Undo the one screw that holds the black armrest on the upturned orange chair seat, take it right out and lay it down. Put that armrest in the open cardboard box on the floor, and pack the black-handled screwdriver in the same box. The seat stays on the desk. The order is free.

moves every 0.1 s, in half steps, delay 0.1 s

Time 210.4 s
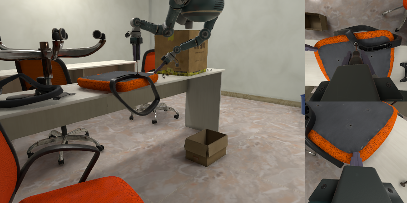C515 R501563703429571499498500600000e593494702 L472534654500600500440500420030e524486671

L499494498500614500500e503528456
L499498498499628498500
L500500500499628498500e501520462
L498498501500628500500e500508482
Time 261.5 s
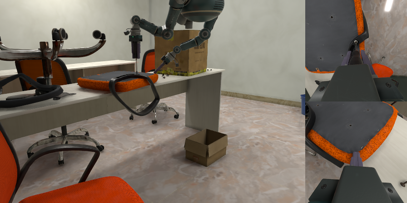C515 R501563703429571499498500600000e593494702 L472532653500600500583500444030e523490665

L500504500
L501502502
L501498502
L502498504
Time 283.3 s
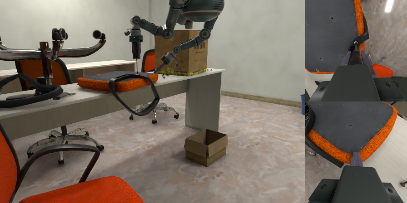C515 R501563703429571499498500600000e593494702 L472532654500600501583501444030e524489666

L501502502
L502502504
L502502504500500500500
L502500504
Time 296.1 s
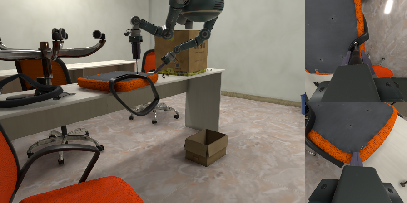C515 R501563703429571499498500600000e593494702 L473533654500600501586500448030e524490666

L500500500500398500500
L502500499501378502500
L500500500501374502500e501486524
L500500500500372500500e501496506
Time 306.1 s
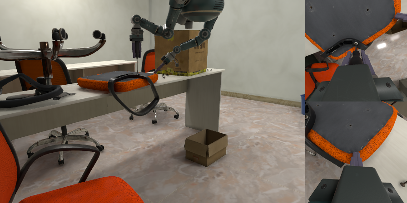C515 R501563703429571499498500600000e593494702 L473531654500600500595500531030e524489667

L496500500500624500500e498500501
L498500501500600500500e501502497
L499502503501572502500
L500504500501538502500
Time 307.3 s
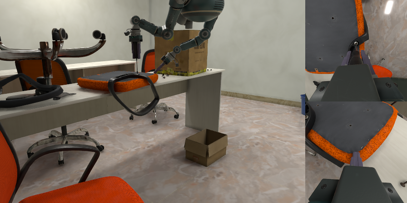C515 R501563703429571499498500600000e593494702 L472532654501600501584500446030e523490664

hold
hold
L499498498496486502500e505494515
L501500502496468502500
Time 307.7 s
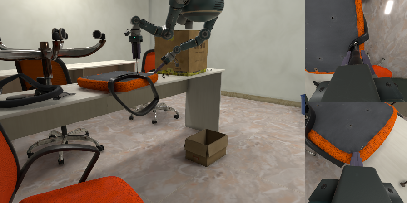C515 R501563703429571499498500600000e593494702 L472532654501600501586500448030e523490665

L501500502498430501500
L500500500500398500500
L500500500501380502500
L500500500501376502500e501488520
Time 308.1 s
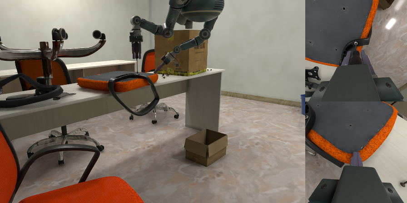C515 R501563703429571499498500600000e593494702 L473532654500600500600500506030e524486672

L500500500501372502500e503500501
L498500501501372502500e503506492
L498500501500374500500e502504495
L498500501501374502500e503504496
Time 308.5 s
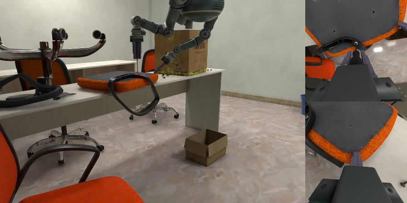C515 R501563703429571499498500600000e593494702 L474532654500600500560500580030e524486672

L498500501501374502500e504502498
L498500501501374502500e504502498
L496500500500372500500e500500500
L496500500500374500500e501502497
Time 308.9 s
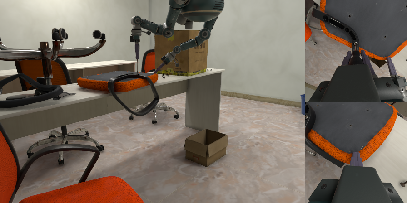C515 R501563703429571499498500600000e593494702 L474532655500600500479500598030e524486671

L496500500498372501500e502502499
L497500499498372501500e503500501
L496500497498374501500e502498504
L496500497498374501500e500498504
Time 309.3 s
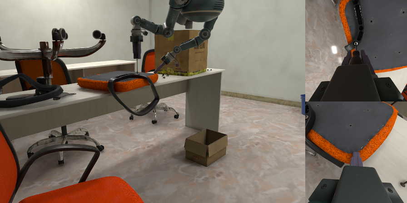C515 R501563703429571499498500600000e593494702 L473532655500600501412500547030e524486671

L496500497498374501500e499496507
L496500497498374501500e499496507
L496500497500374500500e497496504
L497500495499374498500e497496504
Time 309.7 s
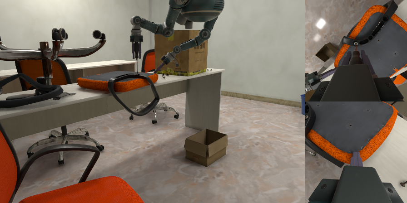C515 R501563703429571499498500600000e593495702 L473532655499600501406500465030e524486672

L498500496499372498500e496494506
L498498496499386498500e497494508
L499492498499448498500
L499488498499522498500
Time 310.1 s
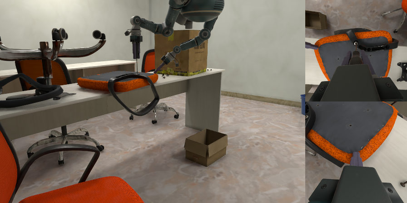C515 R501563703429571499498500600000e593495702 L472532655499600501451500413030e523485673

L499488498498582501500
L499494498501614502500
L500498500500626500500
L500498500500630500500e503514479
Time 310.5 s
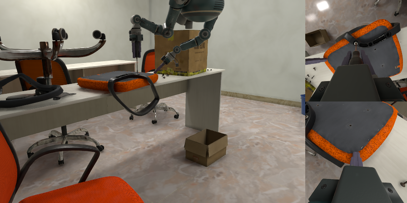C515 R501563703429571499498500600000e593495702 L473530655500600500407500464030e524489668

L500498500500628500500e502502495
L500498500500630500500e502498504
L501500497500628500500e501500502
L501500497500630500500e501500502
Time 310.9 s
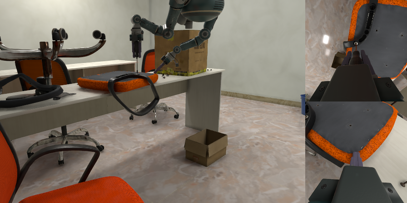C515 R501563703429571499498500600000e593494702 L473530655500600500413500549030e524489667

L499498498500630500500e501500502
L499498498498630501500e500500500
L498498496498630501500e500500500
L497498495498628501500e500500500
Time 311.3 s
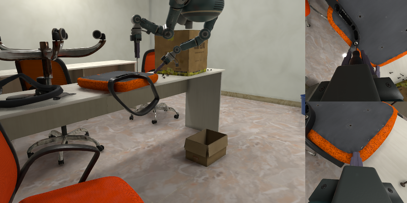C515 R501563703429571499498500600000e593494702 L474530655500600500482500598030e524489667

L497498495500630500500e498500501
L498500496500630500500e498500501
L498498496500630500500e500500500
L496498497498630501500e499500498
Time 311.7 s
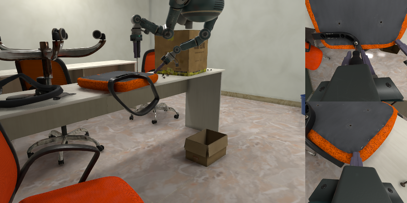C515 R501563703429571499498500600000e593495702 L473530654500600500566500575030e524489667

L496498497498630501500e499500498
L495500498500630500500e497500499
L495500498500630500500e498500501
L495498498500624500500e500500500
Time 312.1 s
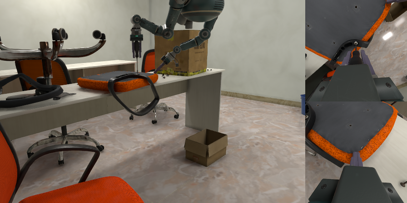C515 R501563703429571499498500600000e593494702 L473531654500600500600500497030e523489667

L498500501501602502500e504502498
L499502503500572500500
L501506502500540500500
L497504499
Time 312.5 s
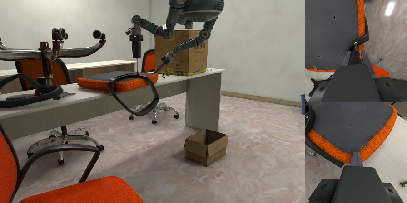C515 R501563703429571499498500600000e593494702 L473531655500600500584500446030e524490666

L496502496
L494500492
L493502490
L494504492
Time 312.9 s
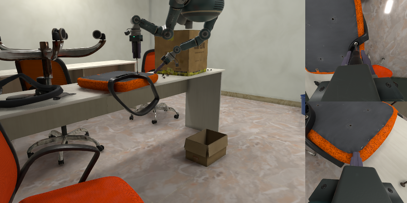C515 R501563703429571499498500600000e593494702 L472532654500600501584500445030e523490665

hold
L496498496
hold
hold
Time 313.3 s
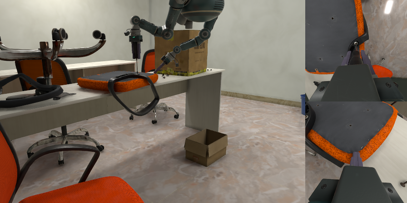C515 R501563703429571499498500600000e593494702 L472532654501600501584500445030e523490664

L499498498497486504500
L501500502496468502500e509490522
L501500502498430501500
L500500500500398500500
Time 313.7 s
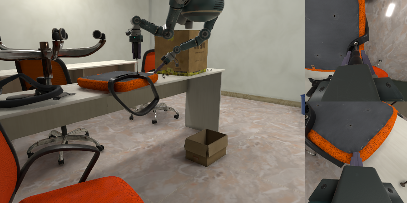C515 R501563703429571499498500600000e592494702 L473532654500600500594500466030e524488668

L502500499501378502500
L500500500500374500500e500490518
L500500500500372500500e501500502
L498500501500372500500e501506493
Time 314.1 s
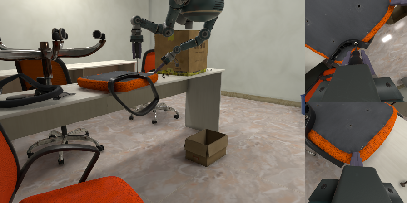C515 R501563703429571499498500600000e593494702 L473532654500600500588500547030e524486672

L498500501501372502500e504504496
L498500501501374502500e503504496
L498500501501374502500e503504496
L498500501500374500500e503502496
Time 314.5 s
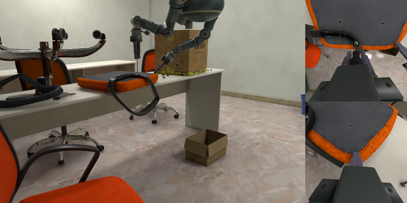C515 R501563703429571499498500600000e593495702 L474532655500600500521500598030e524486672

L497500499501374502500e502500499
L496500500500372500500e502500499
L496500500498372501500e501500502
L496500500498374501500e501500502
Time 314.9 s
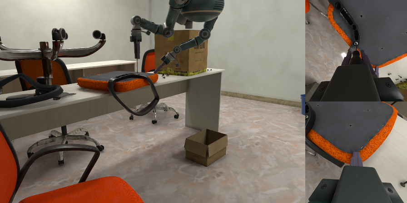C515 R501563703429571499498500600000e592494702 L473532655501600501440500580030e524486671

L497500499498374501500e502500504
L496500497498372501500e500498504
L496500497498372501500e500496504
L496500497500372500500e498494505
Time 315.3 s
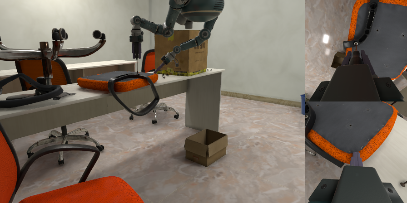C515 R501563703429571499498500600000e593494702 L473532655500600500400500506030e524486672

L496500496500374500500e498496505
L498500496500374500500e497498504
L498500496497374499500e498496505
L498498496497386499500e498496505
